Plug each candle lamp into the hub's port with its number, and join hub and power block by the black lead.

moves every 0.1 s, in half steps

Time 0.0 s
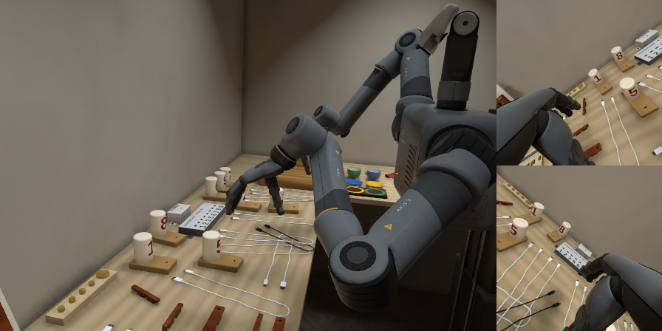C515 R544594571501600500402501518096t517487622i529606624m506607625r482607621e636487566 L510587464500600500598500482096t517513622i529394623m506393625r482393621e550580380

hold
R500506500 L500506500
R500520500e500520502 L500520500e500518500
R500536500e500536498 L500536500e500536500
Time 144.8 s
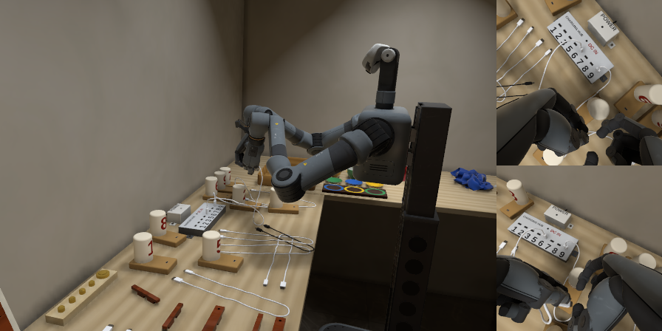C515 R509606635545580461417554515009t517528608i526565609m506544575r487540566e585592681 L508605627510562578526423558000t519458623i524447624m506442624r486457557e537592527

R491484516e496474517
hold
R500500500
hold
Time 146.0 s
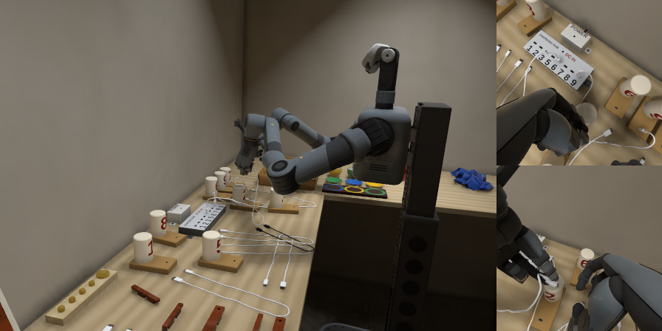C515 R517606647498593463407511534009t517528608i526565609m506544575r487540567e610598696 L502609634521570568551433554000t518458623i524447624m506443624r486457557e534587532

R532504526507518550500 L476514530485546526500t500484494i499508497m500509496
R532506526507520550500 L476514530485548526500t500481492i499509496m500510495
R532508526505520550500 L478514530487548525500t501478490i499511495m500511494
R532508524505520550500 L477512528487548525500t501476489i499512495m500513494
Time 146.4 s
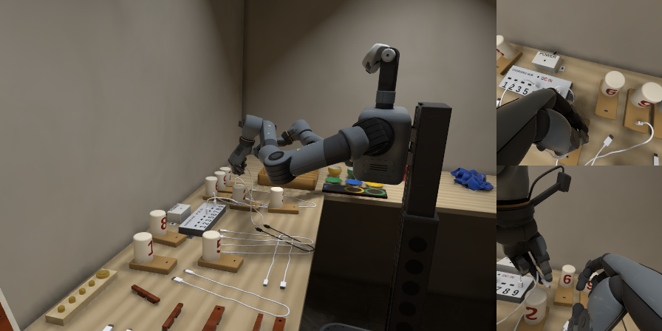C515 R522606653458586470415475547009t517528608i526565609m506544575r487540567e633608695 L497612640528582551579450536000t518457623i524447624m506443623r486457556e531582538

R532510524507520550500 L479512527486548528500t502473487i499513494m500514493
R530510524507518550500 L481512527486546528500
R530512526507518550500 L481514527487546525500
R530514526506518546500e596542388 L481512527487548525500e494478520
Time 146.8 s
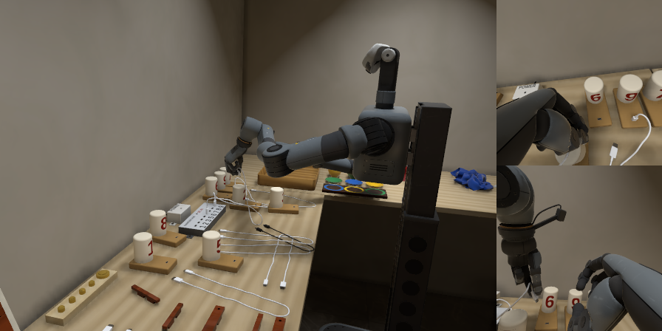C515 R528607660427566483438445556009t517528608i526565609m506544575r487540567e657617681 L493615645526591531595470509000t519457623i524447624m506443624r486457556e529578543

R528514526503516542500e578538370 L481512527485548526500e494478520
R526512527504514536500 L481514527485548526500e496480519
R524514525502512528500 L483516526487548525500
R514514515501506514500 L483516526487548525500
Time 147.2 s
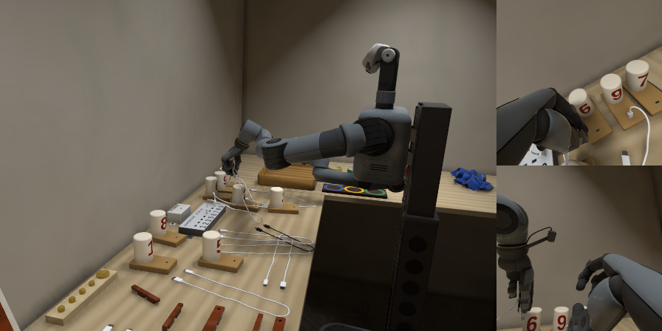C515 R533608666412547493458431559009t517528608i526565609m506544575r487540567e670624651 L489619650516598513596488476000t519457623i524447624m506443624r486457556e528573548

R503512505 L481518527487548525500
L480520529487546525500
L484524530487544525500
L485526526489540523500
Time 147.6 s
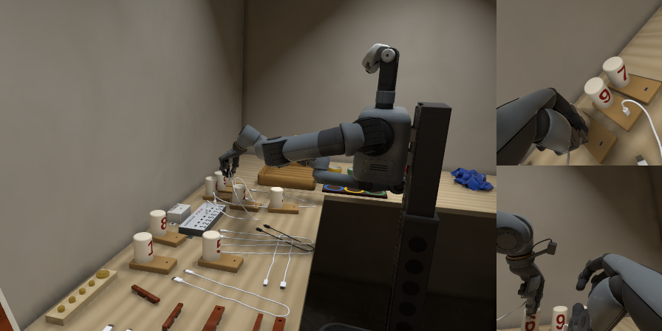C515 R533609666412547493459431559009t517528608i526565609m506544575r487540567e671624646 L484623656499600500584500445000t519457623i524447624m506443624r486457556e529572553

L486528520490536519500
L491536514493526514500
L494544510496518509500
L497546505t501477489i499512495m500513493e506514507
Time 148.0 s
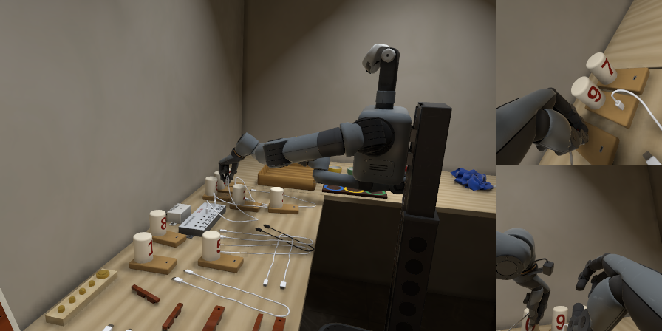C515 R533609666412547493459431559009t517528608i526565609m506544575r487540567e671624646 L482632659490599495572504431000t519457623i524447624m506443624r486457556e530574557

L500542500500502502500t499484493i499508496m500509495
L500524500t498490496i500505498m500507497
L502508500
hold
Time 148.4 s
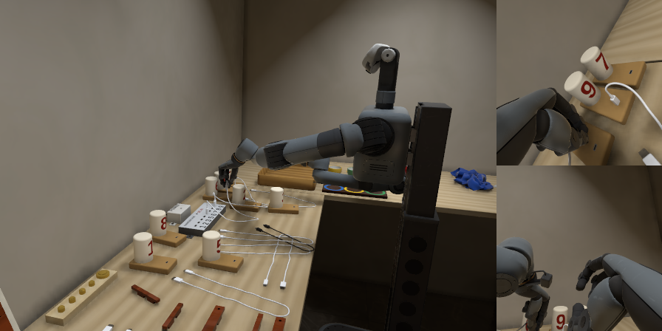C515 R533609666412547493459431559009t517528608i526565609m506544575r487540567e670624646 L482636659489599496572505431000t518458623i524447624m506443624r486457556e531576557

Lm500507497
L500500500
L502506498502504498500
L505510497502506498500
L507512494502508498500
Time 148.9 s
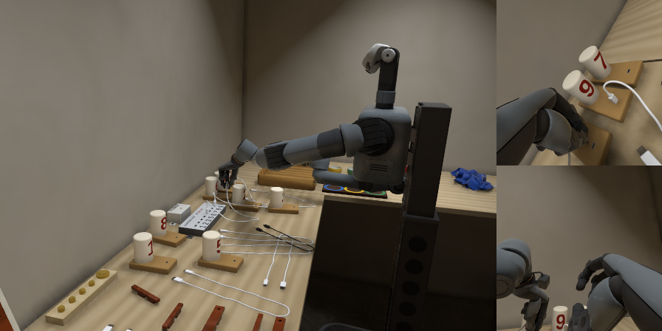C515 R533609666412547493459431559009t517528608i526565609m506544575r487540567e670624646 L482637658490599496571504429000t518458623i524447624m506443624r486457556e531577556

L507510496503508497500
L503510497
L502512498
L500512498
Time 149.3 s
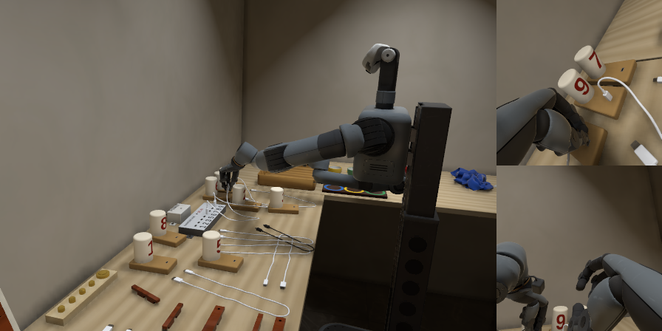C515 R533609666412547493459431559009t517528608i526565609m506544575r487540567e670624646 L483640658491600498568505427000t518458623i524447624m506443624r486457556e531578555

L500512500
L500512500
L502512498
L502512498t499486494i499507497m500508496
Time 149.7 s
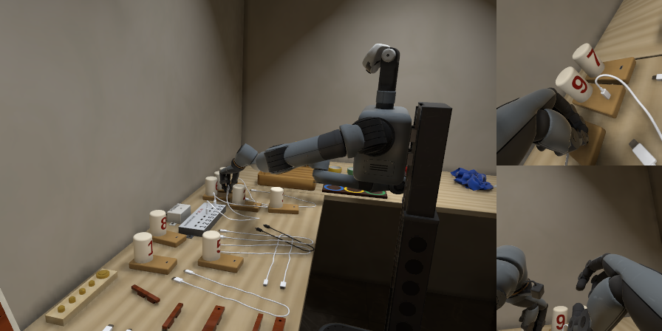C515 R534608666412547493459431559009t517528608i526565609m506544575r487540567e670624646 L484641658491600498568505427000t518458623i524447624m506443623r486457556e531579555

Lt500483493i499509497m500510496
Lt500480492i499510496m500511495
Lt501478490i499512495m500512494
L499510496t502471485i499515493m500516492
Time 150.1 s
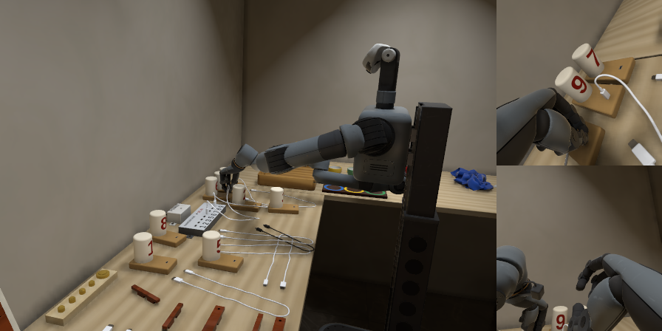C515 R534608666412547493459431559009t517528608i526565609m506544575r487540567e670624646 L484642658491600499568505427000t518457623i524447624m506443623r486457556e531579555

L499516494t502469483i499516492m500517491
L498522492i499517492
R498500498 L498528490
L497532488
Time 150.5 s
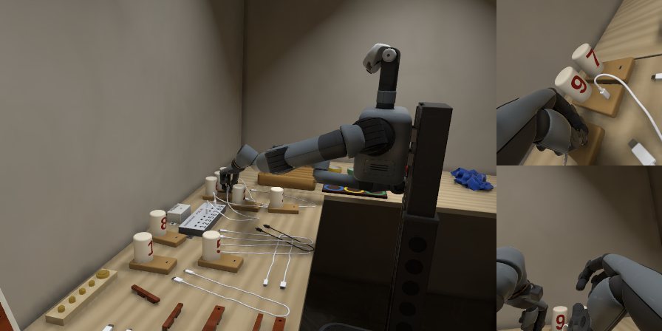C515 R534608666412546493459431559009t517528608i526565609m506544575r487540567e670624646 L484642658490600499568506427000t518456623i524447624m506443623r486457556e532580555

L497532488t504468482m500516493
hold
hold
hold
L497520495
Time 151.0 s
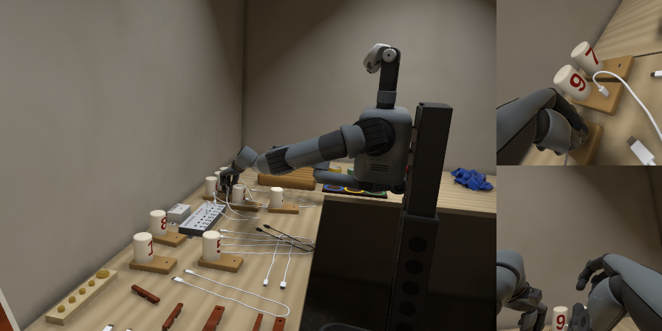C515 R534608666412546493459431559009t517528608i526565609m506544575r487540567e670624646 L484643657490599499568506427000t518455623i524447624m506442623r486457556e532580555

L498510498
L498500500t503475487i499513494m500513494
L498500500t501491496i500504498m500505498
L498500500t500501500i500499500m500499500
